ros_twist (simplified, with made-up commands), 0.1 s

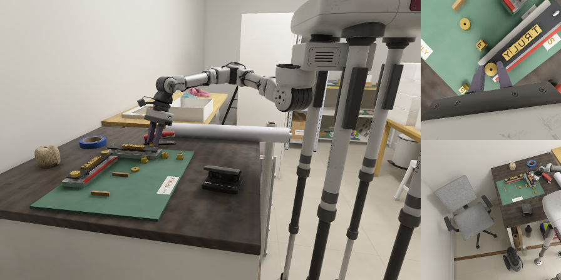R 753 29 76, 20 31 -93, 85 -52 1, 26. Base. Camera 436 917 404, 10 -94 -33, -99 -11 1

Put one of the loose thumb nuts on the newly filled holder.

twist: {linear: {x: -0.016, y: -0.007, z: -0.015}, angular: {x: 0.00, y: 0.00, z: 0.00}}
gripper: {position: 0.000}
cmd_vel: {linear: {x: 0.000, y: 0.000}, angular: {z: 0.00}}
